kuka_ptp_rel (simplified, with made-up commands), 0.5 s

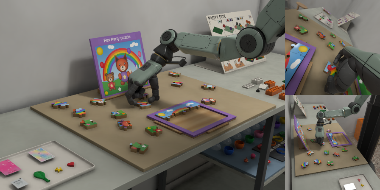R joints 28 24 61 37 -76 -79, 629 -153 18, 0 1 -100, 71 70 1, 30, tips 22 22 129, 22 90 131, 8 52 90, -13 49 80. Torso joints 771. Base. Camera 302 1242 585, 21 -91 -35, -97 -25 6

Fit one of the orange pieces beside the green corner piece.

PTP_REL {A1 0.00, A2 -0.03, A3 0.06, A4 0.00, A5 -0.02, A6 0.01}
GRIP(19.6)
SET_thumb({thumb_x 0.4, thumb_y 7.1, thumb_z -0.4})
SET_index({index_x 1.1, index_y -8.7, index_z 0.0})
